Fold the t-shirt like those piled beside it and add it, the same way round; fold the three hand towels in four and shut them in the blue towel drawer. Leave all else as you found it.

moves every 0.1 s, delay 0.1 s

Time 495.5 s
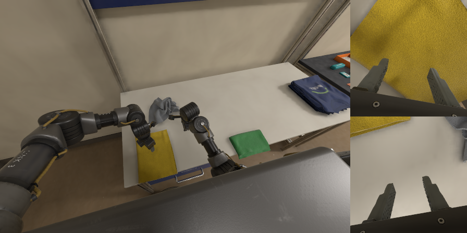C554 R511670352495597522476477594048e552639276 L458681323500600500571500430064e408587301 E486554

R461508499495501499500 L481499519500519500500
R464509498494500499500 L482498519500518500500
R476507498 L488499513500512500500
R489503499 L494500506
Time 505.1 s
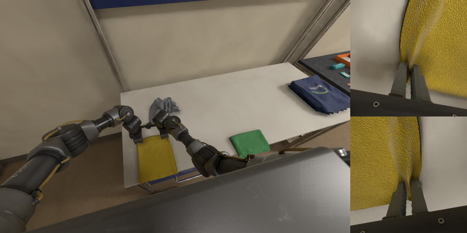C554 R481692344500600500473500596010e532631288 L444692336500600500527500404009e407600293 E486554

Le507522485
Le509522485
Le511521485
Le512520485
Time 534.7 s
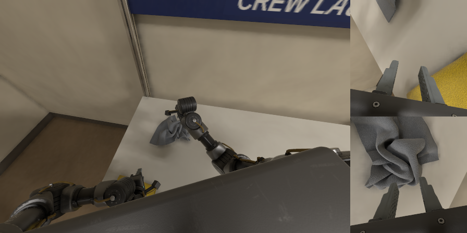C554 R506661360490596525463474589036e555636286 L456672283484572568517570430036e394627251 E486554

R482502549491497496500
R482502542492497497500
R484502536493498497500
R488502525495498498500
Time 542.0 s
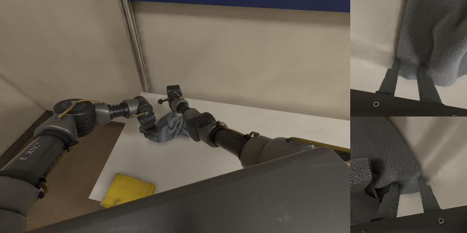C554 R496681384500600500465500594032e526609315 L464681336500600501595500470030e420582307 E486554

hold
R500503500500500500497 L499503500500500500496
hold
hold
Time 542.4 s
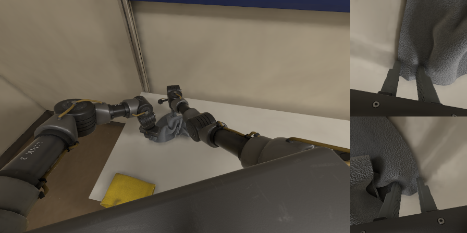C554 R496681384500600500465500594027e526609315 L464681336500600500595500470027e420582307 E486554

hold
R500503500500500500496 L499503500500500500496
hold
R500503500499499500497 L499503500500500500497
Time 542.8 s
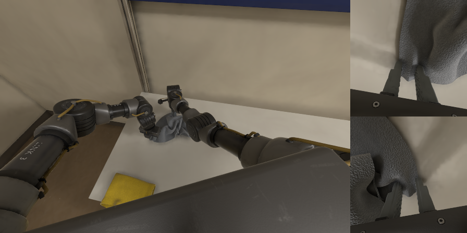C554 R496681384500600500465500594023e526609315 L464681336501600500595500470023e420582307 E486554

hold
R500503500500500500496 L500503500500500501497
hold
hold
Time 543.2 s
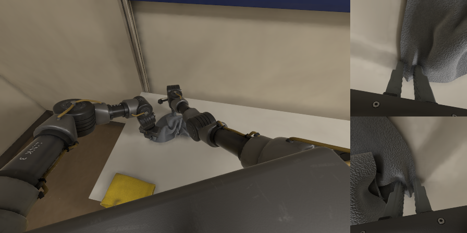C554 R496681384500600500465500594017e526609315 L464681336500600501595500470018e420582307 E486554

hold
R500503500500500500496 L499503500499500500496
hold
L499503500500500500497
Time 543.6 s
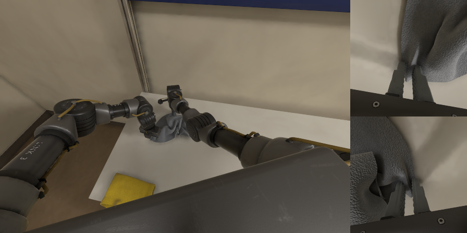C554 R496681384500600500465500594013e526609315 L464681336500600500595500470014e420582307 E486554

L499503500500500500493
R500503500499500500496 L499503500500500500497
L499503500499500500503
hold
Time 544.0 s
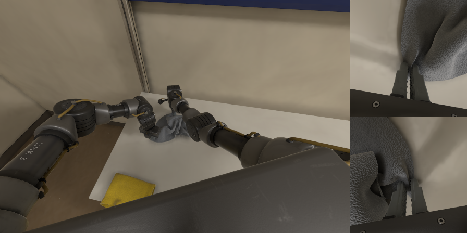C554 R496681384500600500465500594010e526609315 L464681336500600501595500470006e420582307 E486554

hold
hold
R500503500500500500497 L500503500500500500497
hold
hold
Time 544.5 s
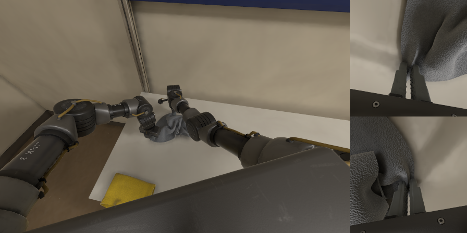C554 R496681384500600499465500594006e526609316 L464681336500600500595500470008e420582307 E486554

hold
R500503500500499500497
hold
hold
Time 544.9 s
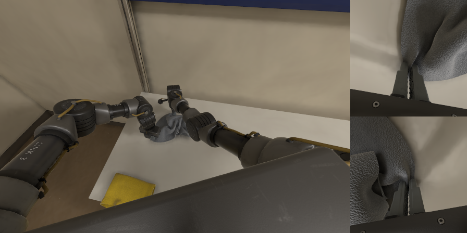C554 R496681384500600500465500594005e526609316 L464681336500600500595500470005e420582307 E486554

hold
L499502500
R500503501500500499506
hold
R500502500500500500500
hold
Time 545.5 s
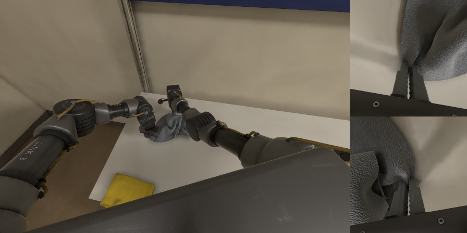C554 R496680384500600500465500594005e525609316 L464681336501600500595500470005e420582307 E486554

hold
hold
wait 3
Re507503500
hold
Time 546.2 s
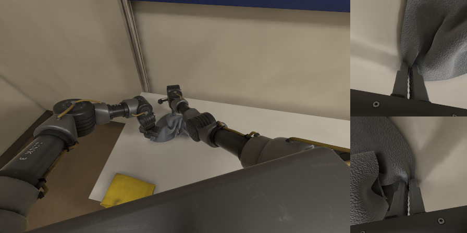C554 R496680384500600500465500594005e526609315 L464681336501600500595500470005e420582307 E486554

R501502500e510504501 L500501500500500501500
R501500500500500500500e509505499 L500500500500501501500
R501498500502499501500 L499497500501502502500
R501493501503498502500 L499492500502504503500
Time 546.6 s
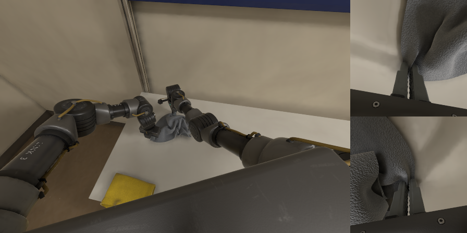C554 R496680384500600500465500594005e529611315 L464681336500600500595500469005e420582307 E486554

R501487501505498502500 L498486500503506505500
R501480500507497503500 L498480500503509507500
R501476498508496503500 L498476500503511508500
R502473498509496504500 L498472501504512509500e510474509
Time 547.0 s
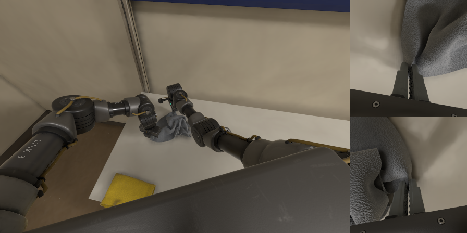C554 R497676384497600506463493593005e532616311 L463676336494600504592507462005e421578308 E486554

R502471498509496504500 L497471500505511509500e511468510
R502469498509496504500 L497469501505511509500e514463510
R502468497509496504500 L497468500504512509500e514464508
R502466496510498504500 L496466502506512510500e517460507
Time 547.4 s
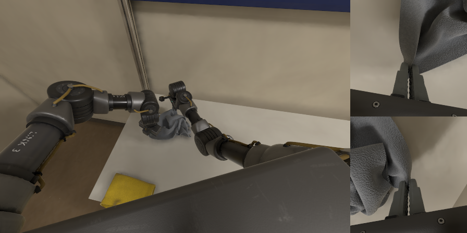C554 R497665383491598518458480589005e535623304 L462665336484598512584520450005e424566311 E486554

R503466495511500505500 L494465502508512510500e514459505
R503463493512502506500 L490462503510512510500e511459504
R503461490513502506500 L487460503510513510500e511456501
R503460487513502505500 L485460503510513510500e511455499
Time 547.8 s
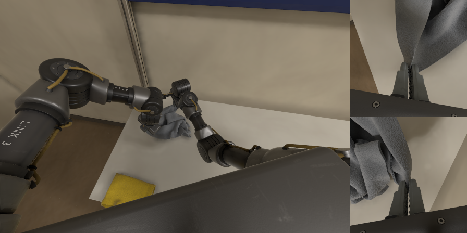C554 R498652382485594532459465584005e538627298 L460652337474593525571536439005e430551313 E486554

R503457487513502505500 L483457504510512509500e508456497
R504457487512502506500 L483457504510512509500e507458495
R503458487512502506500 L483458504510512510500e511456493
R502458488512502506500 L483458505510512510500e512459491
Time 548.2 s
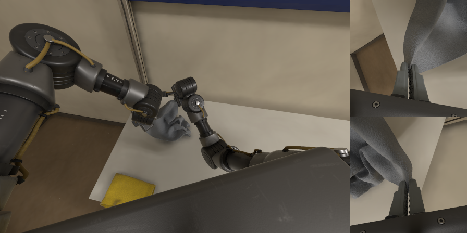C554 R500635377479585548465448578005e543631294 L454635339469585542555552435005e432534312 E486554

R501459488512502506500 L484458505511512509500e507465491
R500460489511502505500 L486459505510510508500e503469491
R499461490510502504500 L488461505509508506500e508465488
R499462491509503503500 L489462505509506505500e511462486
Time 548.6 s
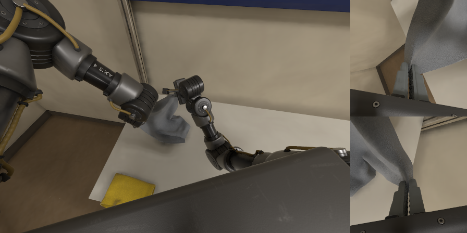C554 R500619372475575561472434569005e549632295 L448619340468574558537567436005e435519309 E486554

R499462492509503503500 L490462504509506504500e507465485
R500462492509503503500 L490462503508506504500e500470486
R499462492509503503500 L490462504508506503500
R498462492508503503500 L489462504509506503500
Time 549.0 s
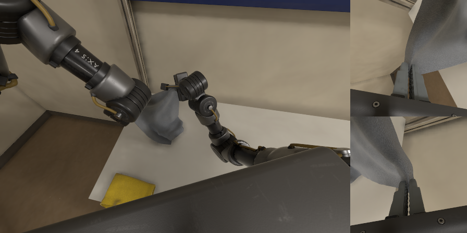C554 R500604369475565571477424561005e554628302 L444604342469565569528576441005e437506303 E486554

R498464492508503503500 L490463504509505503500e503472483
R499463492508503503500 L491463504509505504500e509469480
R500463492509503503500 L492463503509506504500e505471480
R501464492509503503500 L493464502508506504500e496477483
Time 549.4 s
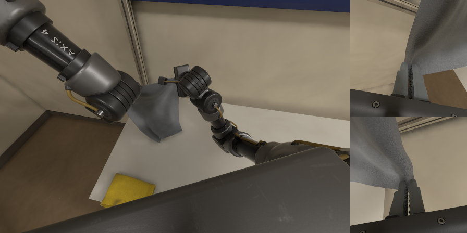C554 R500589365475556579483417553005e556623310 L440589344472556578521583448005e438495297 E486554

R499466493508503502500 L492466503508505503500e491481486
R497471494507502502500 L492471503507504503500e492485488
R498477496505502502500 L494478502506504502500e493488490
R500485497504501501500 L497484502504503502500e496492493
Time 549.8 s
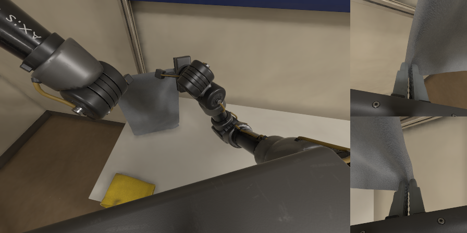C554 R500576363477546586487411544005e555616318 L437576345475546585513589456005e435487291 E486554

R501490499 L499490501503502501500
R501495499501500500500 L500495501
R500498500
hold
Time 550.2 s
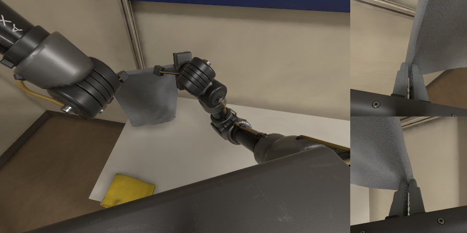C554 R499572362477543587489410542005e553613320 L436572345478542588511591459005e433485289 E486554

hold
hold
R501499500 L500499499
R501494500e500495500 L500494499e500494499
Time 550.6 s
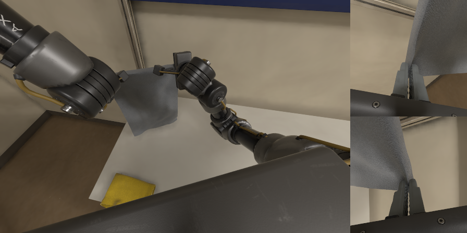C554 R499572362477543587489410542005e553613320 L436572345478542588511591459005e434485289 E486554

R500485500e500486500 L500485500e500485499
R499477499e499478500 L500477500e499477499
R500473499e499475500 L500473499e498474499
R500476499e500477500 L500476499e500476500
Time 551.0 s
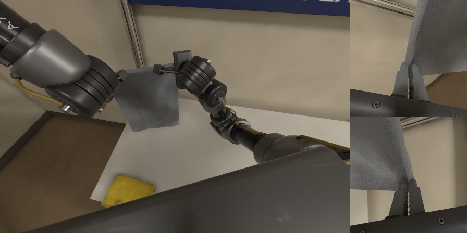C554 R499571362477543587489410541005e553613320 L436571345478542588511591459005e433484288 E486554

R500481500e503480499 L500481500e503480502
R500490500e504488498 L500490500e504489503
Re503496499
hold
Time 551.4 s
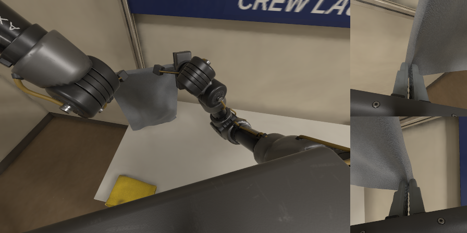C554 R499572362477543587489410541005e553613320 L436572345478542588511591459005e433485289 E486554

hold
hold
hold
hold
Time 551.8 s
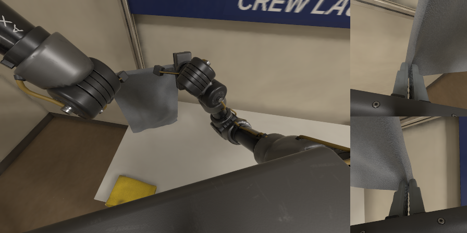C554 R499572362477543587489410542005e553613320 L436572345478542588511591459005e434485289 E486554

hold
hold
hold
hold
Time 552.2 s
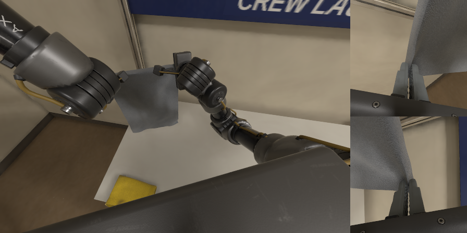C554 R499572362477543587489410542005e553613320 L436572345478542588511591459005e434485289 E486554

hold
hold
hold
hold
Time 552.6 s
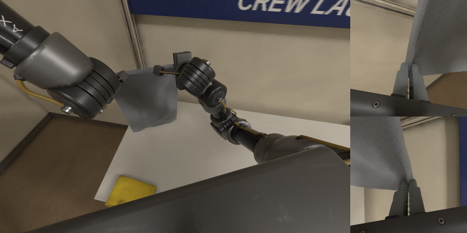C554 R499572362477543587489410542005e553613320 L436572345478542588511591459005e434485289 E486554

hold
hold
hold
hold
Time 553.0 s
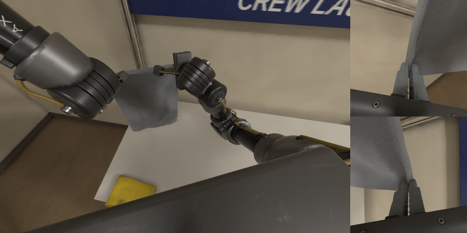C554 R499572362477543587489410542005e553613320 L436572345478542588511591459005e434485289 E486554

hold
hold
hold
hold
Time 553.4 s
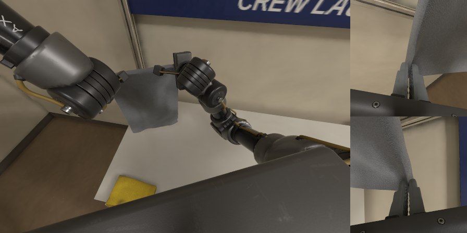C554 R499572362477543587489410542005e553613320 L436572345478542588511591459005e434485289 E486554

hold
hold
hold
hold
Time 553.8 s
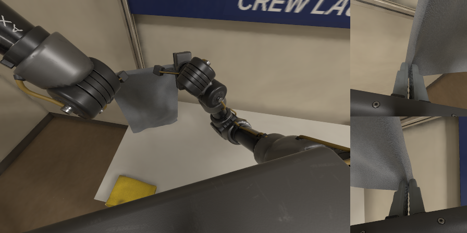C554 R499572362477543587489410542005e553613320 L436572345478542588511591459005e434485289 E486554

hold
hold
hold
hold
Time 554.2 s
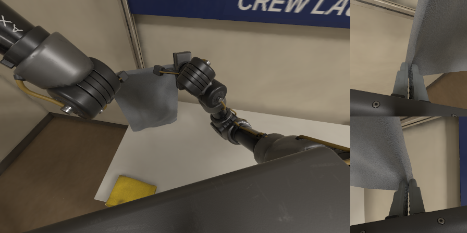C554 R499572362477543587489410542005e553613320 L436572345478542588511591459005e434485289 E486554

hold
hold
hold
hold
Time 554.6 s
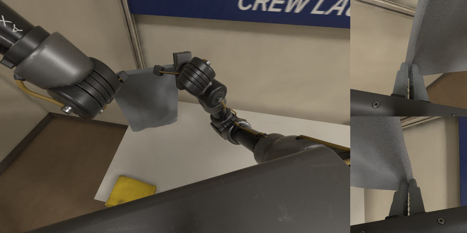C554 R499572362477543587489410542005e553613320 L436572345478542588511591459005e434485289 E486554

hold
hold
hold
hold
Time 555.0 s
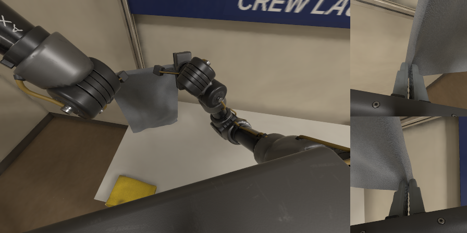C554 R499572362477543587489410542005e553613320 L436572345478542588511591459005e434485289 E486554

B500500499
B495500493
B485500479
R502499498 L502499499 B473501462
R505497495501500501500 B463502447
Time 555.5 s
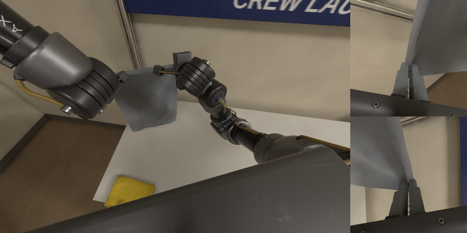C554 R500572361477544587488410542005e553613320 L436573345478543588511590459005e433484288 E486554

B455503437
R505497495 L505497495 B450503431
B448503429
B450503431
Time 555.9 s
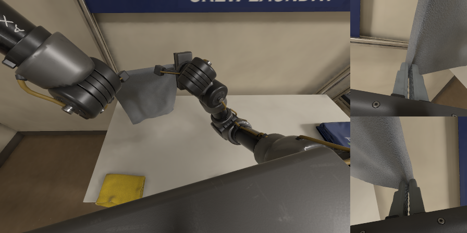C554 R500572362477543587490410541005e549614324 L436572345477542588511591459005e430485290 E486554

B455503436
B461502445
R499501501500501500500 L499500501 B471501461
B481501475
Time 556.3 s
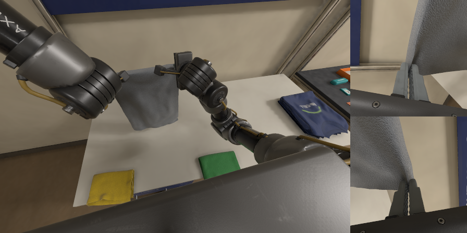C554 R500572362477542588489409541005e551614323 L436572345477542588511591460005e432485291 E486554

R496501503 B492501490
L495502503 B493500499
L495502503 B485500501
B474500500
